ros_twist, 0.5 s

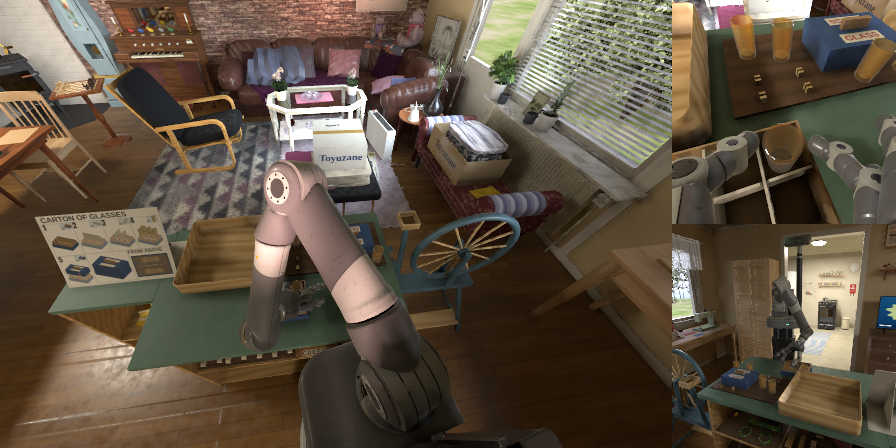R 466 152 84, 67 -39 -64, -49 -87 1, 53, tips 0 -39 176, 30 103 173, 0 37 178, -30 104 172. Base. Camera 32 133 915, 63 -20 -75, -29 -96 0

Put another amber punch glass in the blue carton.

twist: {linear: {x: 0.014, y: -0.003, z: 0.049}, angular: {x: -0.01, y: -0.01, z: 0.04}}
gripper: {position: 0.061}
thumb: {thumb_x: 0.000, thumb_y: -0.004, thumb_z: 0.000}
index: {index_x: 0.000, index_y: 0.025, index_z: -0.020}
middle: {middle_x: 0.000, middle_y: 0.005, middle_z: 0.000}
ring: {ring_x: 0.000, ring_y: 0.020, ring_z: -0.015}
cmd_vel: {linear: {x: 0.000, y: 0.000}, angular: {z: 0.000}}
